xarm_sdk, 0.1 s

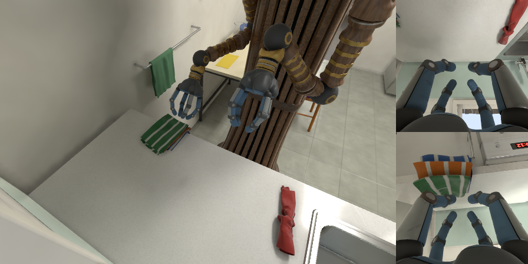R 408 -258 1015, 70 12 -70, 45 70 56, 46, tips 0 -33 179, 33 0 179, 0 32 178, -33 0 179. L 473 88 1219, 63 9 -77, -63 63 -45, 48, tips 0 34 179, 34 0 179, 0 -34 179, -33 0 179. Camera 936 250 1701, -53 -40 -75, -61 79 0
right.set_servo_cartesian([407.5, -257.9, 1015.4, 141.5, 25.8, 128.1])
right.set_gripper_position(199)
right.move_thumb(0.0, -33.0, 178.9)
right.move_index(32.8, 0.0, 178.6)
right.move_middle(0.4, 32.4, 178.5)
right.move_ring(-32.7, 0.2, 178.6)
left.set_servo_cartesian([473.2, 87.7, 1218.6, -149.6, 27.2, -119.9])
left.set_gripper_position(208)
left.move_thumb(0.0, 33.8, 179.2)
left.move_index(33.7, -0.2, 178.8)
left.move_middle(0.3, -33.5, 178.6)
left.move_ring(-33.5, 0.1, 179.2)

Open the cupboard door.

right.set_servo_cartesian([376.0, -253.9, 1009.1, 134.0, 23.9, 121.4])
right.set_gripper_position(201)
right.move_thumb(0.0, -33.6, 178.8)
right.move_index(32.7, 0.0, 178.3)
right.move_middle(0.4, 32.7, 178.6)
right.move_ring(-33.1, 0.2, 178.4)
left.set_servo_cartesian([472.7, 87.7, 1218.7, -149.6, 27.2, -119.9])
left.set_gripper_position(207)
left.move_thumb(0.0, 33.8, 178.8)
left.move_index(33.6, -0.2, 178.9)
left.move_middle(0.3, -34.3, 178.5)
left.move_ring(-34.0, 0.3, 179.0)
